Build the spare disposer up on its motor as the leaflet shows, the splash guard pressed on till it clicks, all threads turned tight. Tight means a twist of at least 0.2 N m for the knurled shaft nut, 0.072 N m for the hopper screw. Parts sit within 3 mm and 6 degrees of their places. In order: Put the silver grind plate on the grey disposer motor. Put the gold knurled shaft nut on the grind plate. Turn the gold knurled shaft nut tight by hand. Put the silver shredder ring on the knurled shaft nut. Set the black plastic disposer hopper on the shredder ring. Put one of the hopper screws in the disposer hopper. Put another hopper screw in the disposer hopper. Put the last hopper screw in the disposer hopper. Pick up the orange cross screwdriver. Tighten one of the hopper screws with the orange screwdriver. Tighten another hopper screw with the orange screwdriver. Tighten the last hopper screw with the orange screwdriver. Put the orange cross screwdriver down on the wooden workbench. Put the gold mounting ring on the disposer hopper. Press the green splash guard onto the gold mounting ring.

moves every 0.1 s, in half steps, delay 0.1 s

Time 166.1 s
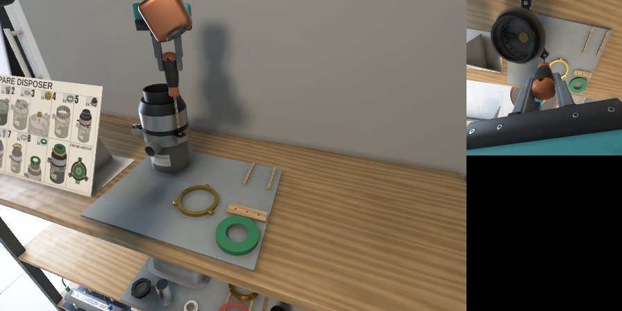C534 R463539391500600500599500515031

R500496498500360498500
R498498498502358498500
R498496498502358500500
R498496498502356500500
R500496498500356500500
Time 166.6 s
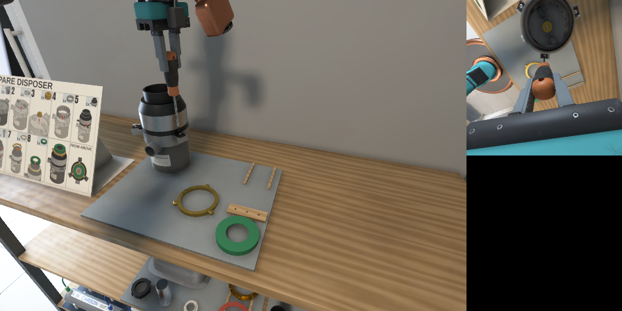C534 R463538391500600500542500591031

R500498498500356500500
R498498498500358500500
R498498498502358500500
R498496498502356500500
R498496498502356500500
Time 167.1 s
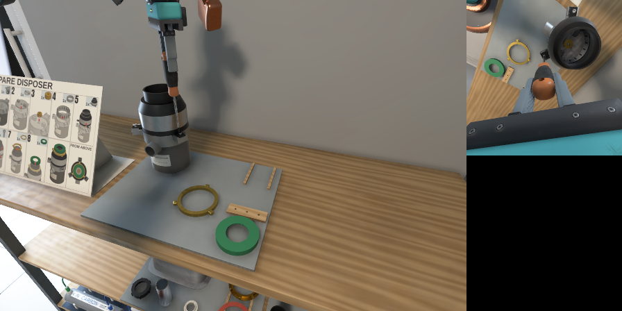C534 R463539392500600499445501583031

R500496498500356500500
R500498498500358500500
R500498498500356502500
R498498498500356502500
R498498498500356502500
